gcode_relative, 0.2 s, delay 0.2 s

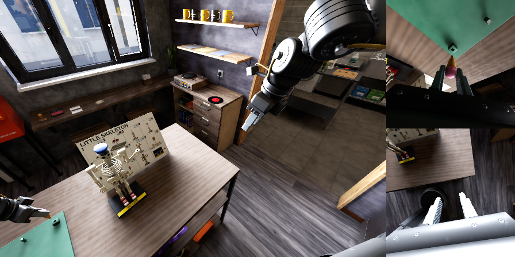R 455 -298 499, 23 13 -97, 50 -87 0, 41. L 558 510 121, 30 -18 -94, 54 84 1, 25. Base. Camera 132 -23 790, 75 -20 -63, -26 -97 0

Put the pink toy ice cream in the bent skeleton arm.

T2 G91 G1 X0.0 Y0.0 Z0.0 A0.0 B0.0 C0.0 S0.0
